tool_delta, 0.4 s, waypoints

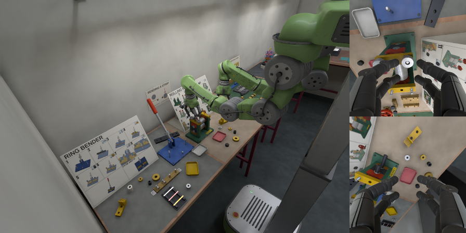R 268 640 983, -4 99 -15, 97 0 -26, 36, tips 18 -26 146, 18 26 147, -18 26 147, -18 -26 146. L 77 674 954, 12 99 9, -60 0 80, 33, tips 19 25 147, 18 -25 146, -18 -23 146, -18 23 146. Base. Camera 841, -4 58 82, 100 7 0

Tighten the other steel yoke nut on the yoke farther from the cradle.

R500500500500500500501t500500500i500500499m500499500r500500500 L496487483498500485501t500500499i500500500m500498500r500502500 B500500500
